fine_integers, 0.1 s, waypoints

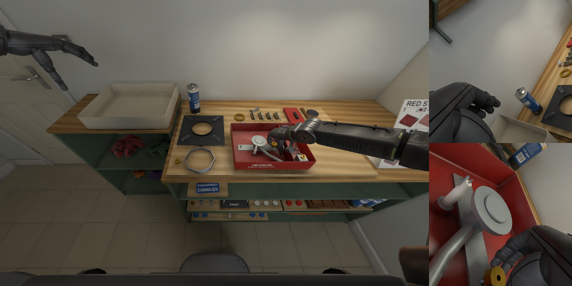R 580 -281 61, 14 -15 -98, 79 62 2, 19, tips 13 23 104, 20 55 105, 5 55 105, -9 36 47, -19 35 43. L 523 361 407, 26 -16 -95, -81 50 -31, 81, tips 13 10 103, 18 -89 104, 3 -90 105, -11 -90 102, -24 -88 86. Base. Head 0 48. Camera 132 0 568, 67 0 -74, 0 -100 0
58036,-28127,6121,12903,26508,-1076,1914,1288,2311,10446,1979,5477,10514,522,5492,10501,-871,3592,4674,-1856,3543,4268,52261,36073,40738,-14376,25932,-4081,8060,1265,1035,10330,1775,-8904,10425,334,-8954,10525,-1056,-9012,10210,-2365,-8788,8574,0,0,0,-5,8362

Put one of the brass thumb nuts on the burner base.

57952,-28106,5449,12903,26510,-1078,445,1396,3361,10201,1884,4826,10332,513,4962,10287,-880,3610,4644,-1826,3543,4271,52223,36057,40759,-14373,25928,-4102,8060,1264,1035,10330,1775,-8904,10425,334,-8954,10525,-1056,-9012,10210,-2365,-8788,8574,-2,7,0,-130,8362
